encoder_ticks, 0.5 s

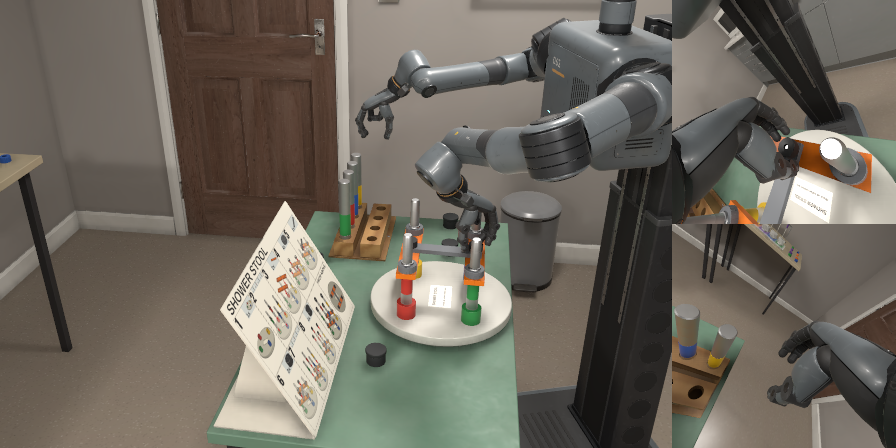R joints -31 63 17 123 36 -64 50, 430 -521 234, 0 -1 -100, 86 -51 0, 49, tips 17 14 124, 26 79 124, 6 80 125, -13 41 67. L joints 76 53 -90 124 115 -63 -84, 323 46 179, 0 1 -100, 91 41 1, 41, tips 16 -18 123, 26 -75 124, 6 -75 124, -13 -40 67. Torso joints 721. Base. Camera 800 1314 916, -12 -88 -46, -99 15 -3
1691,2763,2240,3448,2460,1320,2622,49,17,14,124,26,79,124,6,80,125,-13,41,67,2910,2656,1020,3453,3355,1328,1096,41,16,-18,123,26,-75,124,6,-75,124,-13,-40,67,721,0,0,2048

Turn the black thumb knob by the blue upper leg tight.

1692,2765,2245,3449,2465,1316,2620,49,17,14,124,27,80,125,6,80,125,-13,41,66,2897,2834,920,3631,3080,1669,1637,41,16,-18,123,26,-75,124,6,-75,124,-13,-40,67,718,0,0,2048
